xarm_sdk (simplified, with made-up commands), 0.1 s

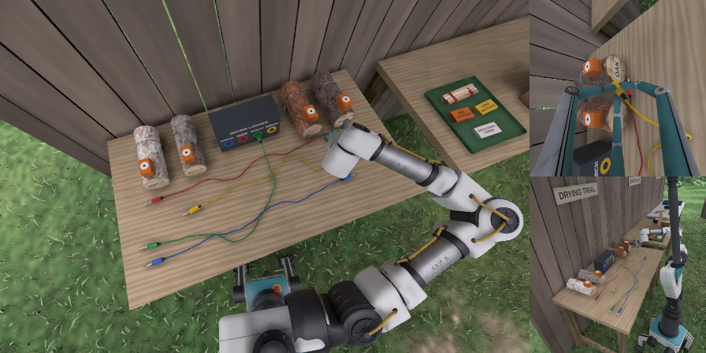R 653 -370 132, 68 -40 -62, -51 36 -78, 13, tips 0 -10 199, 13 6 200, -13 6 200. Base. Camera 239 -17 846, 36 -5 -93, -15 -99 0
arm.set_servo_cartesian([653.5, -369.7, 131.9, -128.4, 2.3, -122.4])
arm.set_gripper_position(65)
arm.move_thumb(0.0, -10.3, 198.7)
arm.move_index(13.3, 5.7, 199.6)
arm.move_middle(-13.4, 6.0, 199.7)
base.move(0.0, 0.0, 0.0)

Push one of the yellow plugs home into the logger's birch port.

arm.set_servo_cartesian([647.8, -302.2, 125.4, -127.6, 3.0, -107.3])
arm.set_gripper_position(3)
arm.move_thumb(0.0, -8.4, 198.7)
arm.move_index(4.6, 3.1, 197.0)
arm.move_middle(-4.5, 3.4, 197.3)
base.move(-0.2, 0.1, 0.0)
